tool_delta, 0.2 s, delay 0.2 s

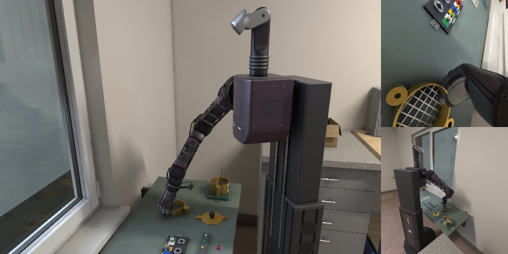R -117 756 1161, -4 90 43, -50 35 -79, 18, tips 12 24 104, 17 55 105, 3 55 105, -10 56 102, -23 57 92. Base. Camera 776, -1 28 96, 100 2 0

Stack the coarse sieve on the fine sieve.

R500500500500500500486t500506500i500492500m500490500r500491500l500491500 B500500500
